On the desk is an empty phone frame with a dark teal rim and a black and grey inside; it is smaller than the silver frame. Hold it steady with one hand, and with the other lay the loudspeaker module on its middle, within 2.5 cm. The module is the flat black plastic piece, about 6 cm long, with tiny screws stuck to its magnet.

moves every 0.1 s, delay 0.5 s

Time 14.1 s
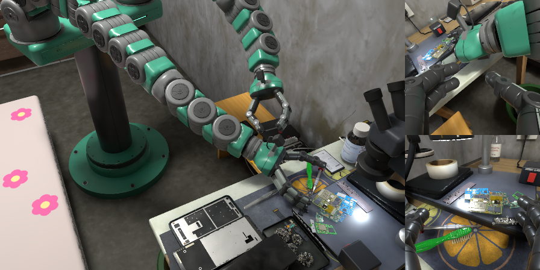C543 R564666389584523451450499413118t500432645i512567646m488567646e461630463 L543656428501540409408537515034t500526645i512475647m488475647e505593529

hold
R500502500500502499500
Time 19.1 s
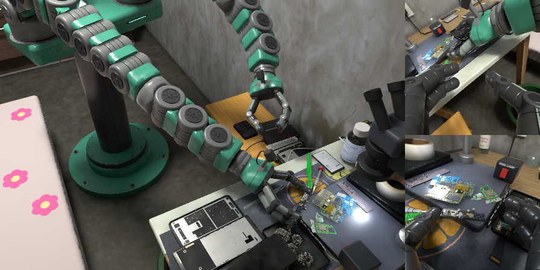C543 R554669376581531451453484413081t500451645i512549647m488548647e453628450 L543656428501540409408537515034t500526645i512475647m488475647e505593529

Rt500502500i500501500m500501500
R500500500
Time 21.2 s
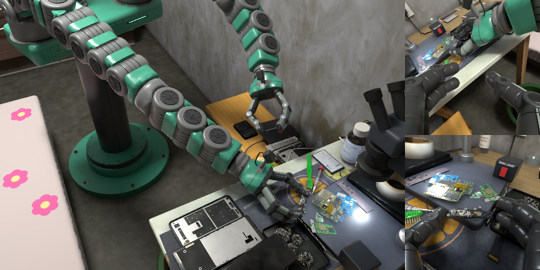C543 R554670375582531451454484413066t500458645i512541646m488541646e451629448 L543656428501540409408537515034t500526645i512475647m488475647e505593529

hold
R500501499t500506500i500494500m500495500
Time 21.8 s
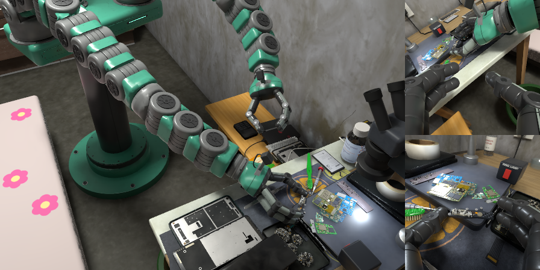C543 R554670375585529456459484410065t500458645i512541646m488541646e450632447 L543656428501540409408537515034t500526645i512475647m488475647e505592529

Rt500507499i500497500m500496500
R500499500
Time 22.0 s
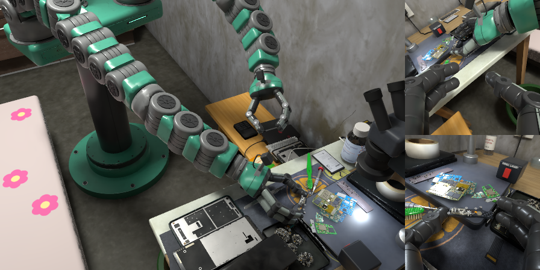C543 R554670375585530456459484410061t500460645i512539646m488539646e450633448 L543656428501540409408537515034t500526645i512475647m488475647e505592529

Rt500507499i500497499m500495499
Rt500507499i500496499m500493499
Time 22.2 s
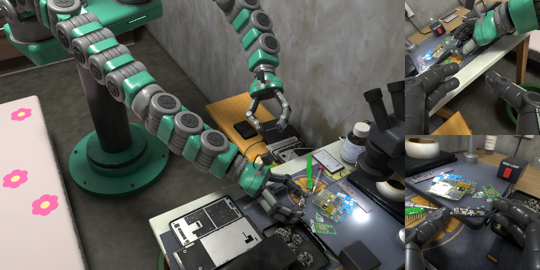C543 R554670375585529456459484410055t500463646i512534646m488538646e450633448 L543656428501540409408537515034t500526645i512475647m488475647e505592529

Rt500507499
R500499500
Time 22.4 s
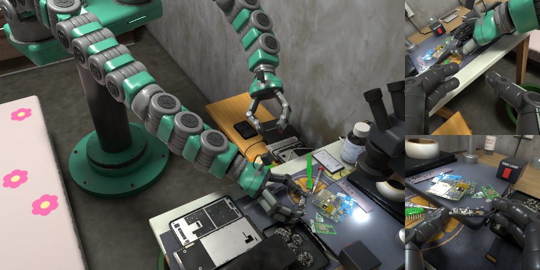C543 R554670375585529456459484410056t500462646i512533647m488537646e450633448 L543656428501540409408537515034t500526645i512475647m488475647e505592529

R499497500
R498495500
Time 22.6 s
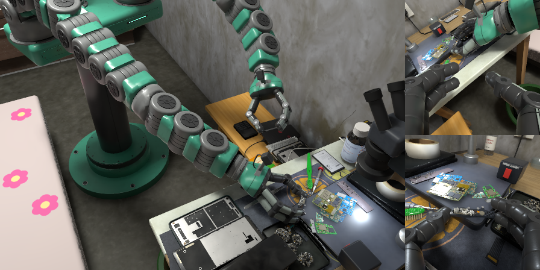C543 R554670375585529456459484410053t500464645i512532647m488537647e450633448 L543656428501540409408537515034t500526645i512475647m488475647e505592529

R497493500t500507499i500499500m500492499e502484502
R496491500
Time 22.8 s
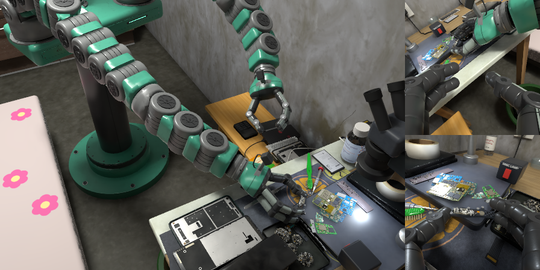C543 R554670375585529456459484410052t500464645i512530646m488537646e450633448 L543656428501540409408537515034t500526645i512475647m488475647e505592529

R495487501
R494490500
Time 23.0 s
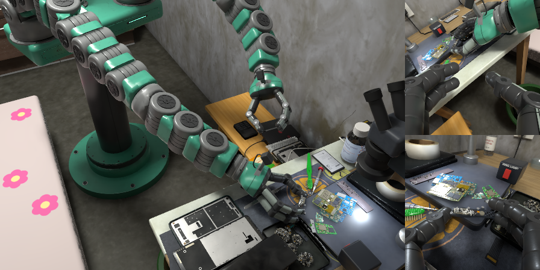C543 R554669375585529456459484410051t500465645i512529646m488537646e450632448 L543656428501540409408537515034t500526645i512475647m488475647e505592529

R498496503 L500500500
hold
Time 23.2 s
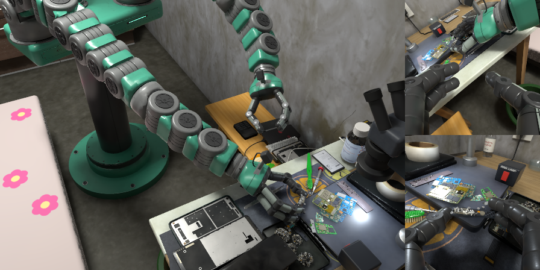C543 R553668375585529456459484410050t500465645i512528646m488537646e450630447 L543656428501540409408537515034t500526645i512475647m488475647e505592529

hold
hold
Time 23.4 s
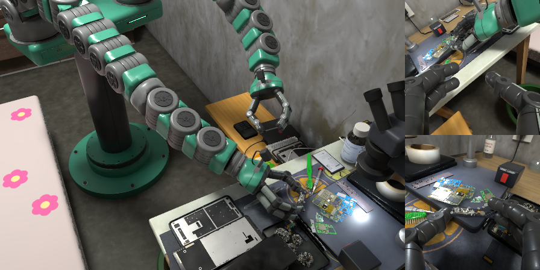C543 R552666375585529456459484410050t500465645i512528646m488537646e451627448 L543656428501540409408537515034t500526645i512475647m488475647e505592529

hold
hold
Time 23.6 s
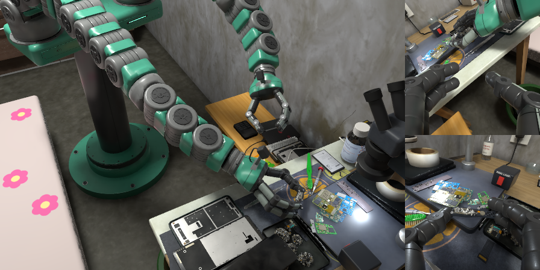C543 R551664375585529456459484410050t500465645i512528646m488537646e451623449 L543656428501540409408537515034t500526645i512475647m488475647e505592529

R500499500 L500500500
hold
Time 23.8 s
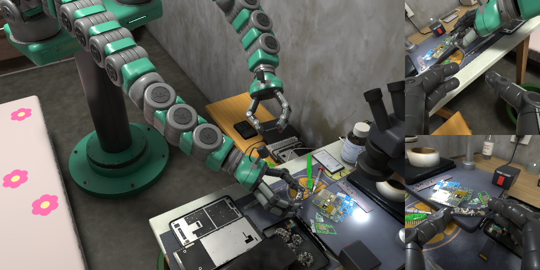C543 R551664375585529456459484410050t500465645i512528646m488537646e451622449 L543656428501540409408537515034t500526645i512475647m488475647e505592529

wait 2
R492498499 L496499494t500495500i500506500m500506500
R483496497 L491498488t500490500i500511500m500511500
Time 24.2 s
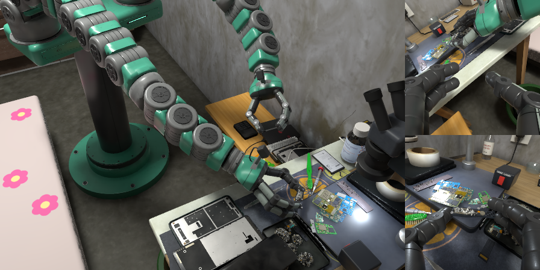C543 R551664375585529456459484410050t500465645i512528646m488537646e451622449 L543656428501540409408537515034t500526645i512475647m488475647e505592529

R474493496500499500500 L486497481t500496499i500503499m500503499
R469493495 L483497476t500486495i500511496m500511496
R464494495 L480498470t500498500i500504500m500504500
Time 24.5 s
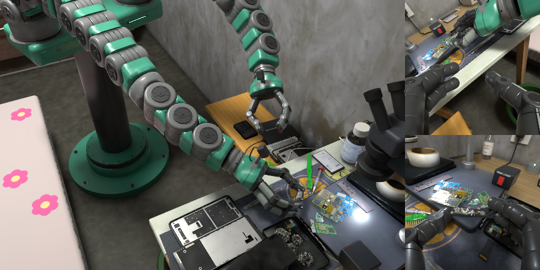C543 R551664375585529456459484410050t500465645i512528646m488537646e451622449 L543656428501540409408537515034t500526645i512475647m488475647e505592529

R461495494 L477498465t500498502i500503501m500503501
R460497495e474481494 L476499462t500503503i500498502m500498502
